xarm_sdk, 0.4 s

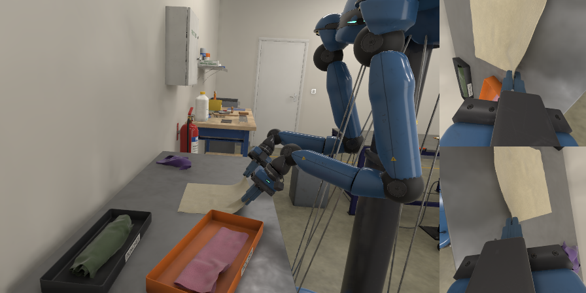R 370 -161 60, 54 50 -68, 79 0 62, 2. L 376 87 52, 62 0 -79, -79 -1 -62, 6. Base. Camera 418 998 469, 7 -97 -24, -100 -8 5
right.set_servo_cartesian([370.0, -161.1, 60.3, 137.9, -22.9, 109.4])
right.set_gripper_position(15)
left.set_servo_cartesian([375.6, 86.8, 52.4, -141.9, -0.2, -89.7])
left.set_gripper_position(51)
base.move(0.0, 0.0, 0.0)

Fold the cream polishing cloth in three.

right.set_servo_cartesian([370.1, -161.2, 60.3, 138.0, -22.9, 109.4])
right.set_gripper_position(4)
left.set_servo_cartesian([375.6, 86.7, 52.5, -141.9, -0.2, -89.7])
left.set_gripper_position(0)
base.move(0.0, 0.1, 0.0)
